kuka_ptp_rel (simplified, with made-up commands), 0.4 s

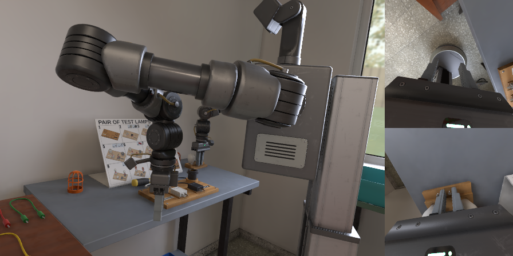R joints 96 68 -120 93 -65 1 137, 444 -547 32, 0 0 -100, 39 92 0, 15. L joints 99 28 -117 143 -69 -13 41, 336 213 83, 0 0 -100, 35 -94 0, 50. Torso joints 746. Base. Camera 62 835 403, 30 -95 -12, -95 -31 9

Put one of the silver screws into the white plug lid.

R: PTP_REL {A1 -0.07, A2 -0.06, A3 -0.01, A4 -0.29, A5 0.05, A6 0.12, A7 -0.20}
R: GRIP(0.1)
